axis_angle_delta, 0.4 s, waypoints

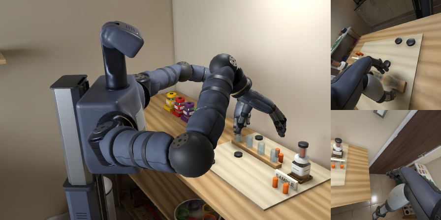R 486 -149 389, 0 0 -100, 100 0 0, 96, tips 15 -12 123, 21 106 124, 4 106 125, -13 107 122, -28 104 102. L 496 467 91, 0 0 -100, 18 98 0, 55, tips 16 -11 125, 24 -81 125, 6 -82 125, -10 -40 66, -21 -39 59. Base. Camera 323 -1098 857, -10 92 -39, 99 9 -5

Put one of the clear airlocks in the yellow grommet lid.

right position: 0.0 0.0 0.0
left position: 0.0 -0.1 -1.8; rotation: -0.99 -0.10 0.05 0.2; gripper: 4.2; thumb: -0.1 -0.6 0.0; index: 0.0 0.8 0.0; middle: 0.0 0.8 0.0; ring: 0.0 0.0 0.0; little: 0.0 0.0 0.0
base: 0.0 0.0 0.0
